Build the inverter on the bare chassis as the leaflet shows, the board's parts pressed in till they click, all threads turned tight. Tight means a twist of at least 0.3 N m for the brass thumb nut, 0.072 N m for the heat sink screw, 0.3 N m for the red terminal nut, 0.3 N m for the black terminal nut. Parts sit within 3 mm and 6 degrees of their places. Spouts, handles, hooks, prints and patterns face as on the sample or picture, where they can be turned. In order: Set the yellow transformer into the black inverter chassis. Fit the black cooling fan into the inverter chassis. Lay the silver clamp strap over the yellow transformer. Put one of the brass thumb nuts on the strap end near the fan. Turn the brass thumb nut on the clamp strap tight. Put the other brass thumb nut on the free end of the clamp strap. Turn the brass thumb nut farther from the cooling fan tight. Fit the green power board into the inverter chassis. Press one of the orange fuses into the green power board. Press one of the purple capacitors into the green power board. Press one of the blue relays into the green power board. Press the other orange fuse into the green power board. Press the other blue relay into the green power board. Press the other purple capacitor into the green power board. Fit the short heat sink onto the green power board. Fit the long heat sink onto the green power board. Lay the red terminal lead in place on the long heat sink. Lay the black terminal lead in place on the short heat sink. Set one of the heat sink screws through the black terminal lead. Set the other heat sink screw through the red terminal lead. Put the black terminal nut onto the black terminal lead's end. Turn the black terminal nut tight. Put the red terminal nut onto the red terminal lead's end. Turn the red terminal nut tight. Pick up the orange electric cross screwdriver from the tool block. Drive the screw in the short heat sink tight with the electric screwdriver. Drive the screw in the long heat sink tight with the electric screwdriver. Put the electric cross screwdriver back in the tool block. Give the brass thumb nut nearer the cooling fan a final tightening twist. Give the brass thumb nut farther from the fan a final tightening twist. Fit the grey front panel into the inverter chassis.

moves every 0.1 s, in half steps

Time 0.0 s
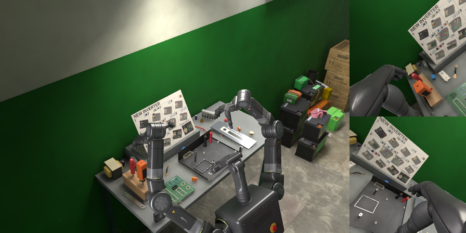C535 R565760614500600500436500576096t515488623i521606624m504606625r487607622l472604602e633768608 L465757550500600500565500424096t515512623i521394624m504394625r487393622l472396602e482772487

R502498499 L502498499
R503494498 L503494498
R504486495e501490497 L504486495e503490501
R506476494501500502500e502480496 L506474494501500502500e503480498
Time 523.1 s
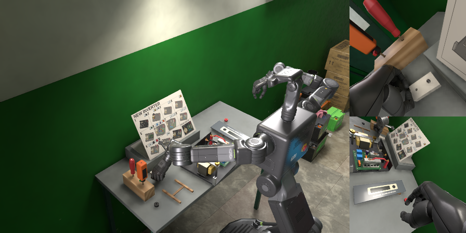C535 R632773701500600499400500500007t515531624i515562625m506543574r490540566l479539560e724739669 L476837582500600500575500566000t518465606i519442608m506457574r490460566l479461559e507748533

Li500505500
Lt500499500i501505500
Lt500503500i500501499
Lt500500499i500502498m500500499r500500499
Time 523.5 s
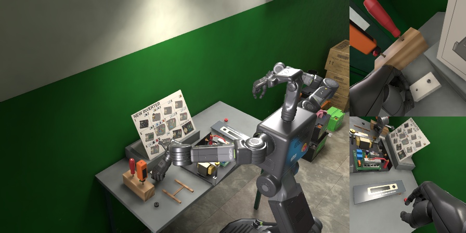C535 R632773701500600499400500500007t515531624i515562625m506543574r490540566l479539560e724739669 L476837582500600500575500566000t518465606i519446608m506457574r490460566l479461559e507748532

Lt500497498i500503498m500500497r500500497l500499498
Lt501495498i501505498l501500497
Lm500500497r500500497l501500497
Lm500500497r500500497l501499498
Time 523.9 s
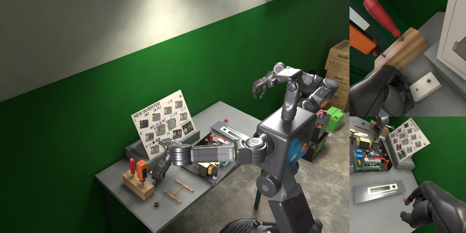C535 R632773701500600499400500500007t515531624i515562625m506543574r490540566l479539560e724739669 L476837582500600500575500566000t518465606i519446608m506457570r490460562l479461556e507748532

Lt500497499i500503499m500500497r500500497l500500498
R502500496 L499498498m500500497l500500498
R518508484500494500500 L499490498m500499498r499499498l500499498
R537516469500488500500 L502478499l500499499
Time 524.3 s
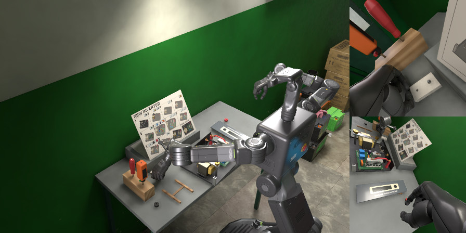C535 R635774699500600499400500497007t515531624i515562625m506543574r490540566l479539560e725740668 L475836582500600500575500566000t518465607i519446608m507456567r490460559l479460554e507747532

R556526454500482500500 L502460499
R570532446500478500500 L502444499e498468482
R572536442500476500500 L504422502e498460482
R574538441500476500500 L509410511500502500500e499456484
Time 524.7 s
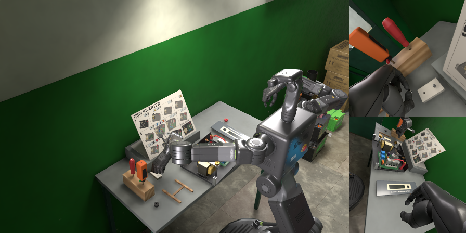C535 R648781689500600500401500483007t515531624i515562625m506543574r490540566l479539560e734750656 L476825582500600500575500566000t518465607i519446608m507456567r490459559l479460554e507741529

R572536442500476500500 L526426540500506500500t500496498i501504498r500499500e500466519
R574536441499476498500e532544425 L544454569500508500500t500495498e501480549
R573538444499476498500e525542424 L557476585500510500500t500496498m500500499r500499499l500500499e504492566
R570538446499476498500e522536424 L565490582499512498500e506500572
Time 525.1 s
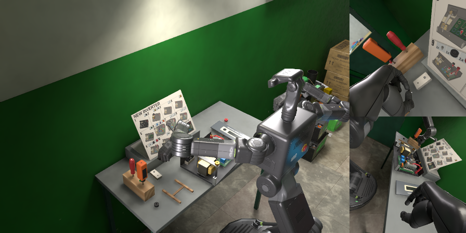C535 R666790675500600500407500464007t515531624i515562625m506543574r490540566l479539560e741760639 L486813597500600501580500560000t517465607i519446608m507456566r490458559l478459553e507736537

R567534445499478498500e518526424 L573492577499512498500l501500500e509498570
R562532448500480500500e512522430 L580492572500512500500m500500501r500500501e515500569
R546524461500484500500e509514447 L584492565500510500500e516502566
R532514475499488498500e504508469 L585492559500510500500e516502566
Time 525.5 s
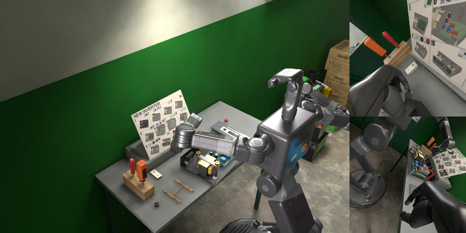C535 R678796665499600500413500451007t515531624i515562625m506543574r490540566l479539560e744765624 L504811612500600500584500554000t517465607i519446608m507456567r490458559l479460554e510736552

R514506489e504502483 L588492555502512499500e520500565
R502502496 L590494552502512499500
L593494549500510500500
L596494546499510498500
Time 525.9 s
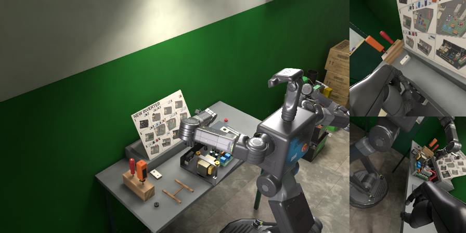C535 R679797664500600500413500450007t515531624i515562625m506543574r490540566l479539560e745765622 L522810622500600501588500547000t517465607i519446608m507456567r490458559l479460554e515737566

L597492540499510498500e539488568
L600492533502510499500e544476569
L603492527502510499500e545484563
L603496520500510500500e549502561
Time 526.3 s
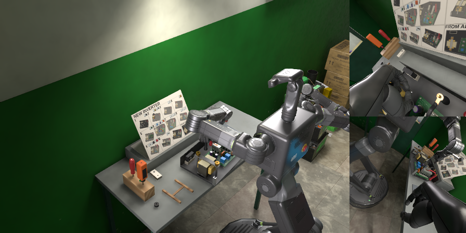C535 R679797664500600500413500450007t515531624i515562625m506543574r490540566l479539560e745766622 L547809630500600501592500540000t517465607i519446608m507456567r490458559l479460554e524735580

L596500517500510500500e547510555
L584512513499508498500e545514547
L549526506
L515532502
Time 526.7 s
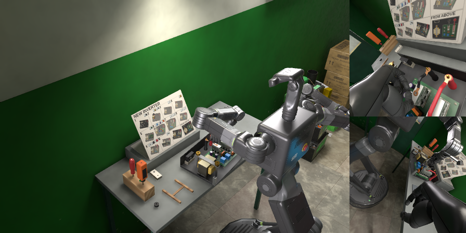C535 R679797664500600500413500450007t515531624i515562625m506543574r490540566l479539560e745765622 L562811633500600500594500535000t517465607i519446608m507456567r490458559l479460554e534737590

L499526498
hold
L497500499
hold
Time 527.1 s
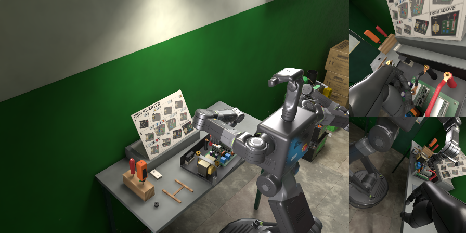C535 R679797664500600500413500450007t515531624i515562625m506543574r490540566l479539560e745765622 L562814632500600500593500536000t517465607i519446608m507456567r490458559l479460554e534740591

hold
hold
R496498500
L494500499
R496496500 Lt501497499
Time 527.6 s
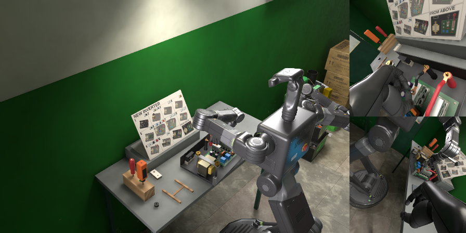C535 R679797664500600500413500450007t515531624i515562625m506543574r490540566l479539560e745765622 L562815633500600500593500536000t517465607i519446608m507456567r490458559l479460554e534740590

hold
hold
hold
hold
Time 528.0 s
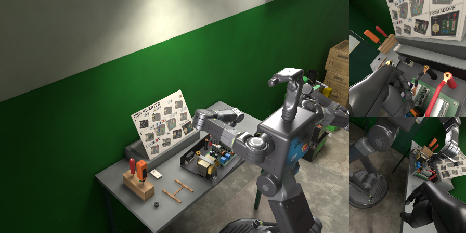C535 R679797664500600500413500450007t515531624i515562625m506543574r490540566l479539560e745765623 L562815633500600500593500536000t518465607i519447608m507456567r490458559l479460554e534740590

L497500499499500498500
L497500499498500497500
L497500499498500497500
L498500501498500497500
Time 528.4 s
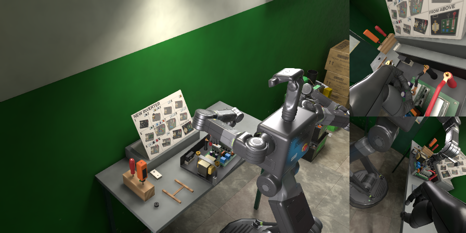C535 R679797664500600500413500450007t515531624i515562625m506543574r490540566l479539560e745765623 L562815633502600499593499536000t518465607i519447608m507456567r490458559l479460554e533740590

L497502502498500497500
L497502499498500497500
L497500499496500498500
L497500499496500498500
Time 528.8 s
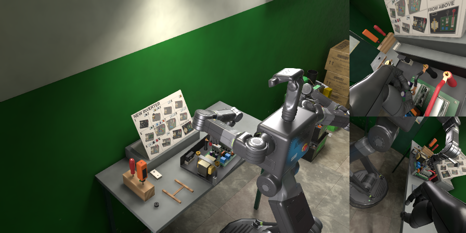C535 R679797664500600500413500450007t515531624i515562625m506543574r490540566l479539560e745765623 L562815633504600497593497536000t518465607i519447608m507456567r490458559l479460554e533740590

L498500501498500497500
L497500499498500497500
L497500499498500497500
L497502499
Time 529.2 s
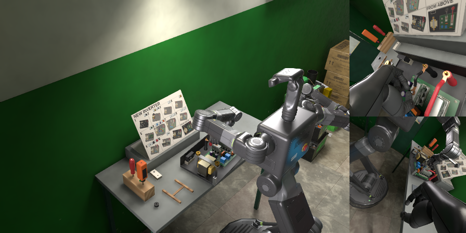C535 R679797664500600500413500450007t515531624i515562625m506543574r490540566l479539560e745765623 L562815633506600495593496536000t518465607i519447608m507456567r490458559l479460554e533741590

L497502499499500498500
L497504499
L498504501499500498500
L498504501
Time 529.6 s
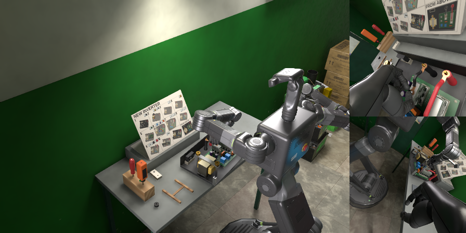C535 R679797664500600500413500450007t515531624i515562625m506543574r490540566l479539560e745765623 L561816633507600494593496536000t518465607i519447608m507456567r490458559l479460554e533742590

hold
L497502499
hold
hold
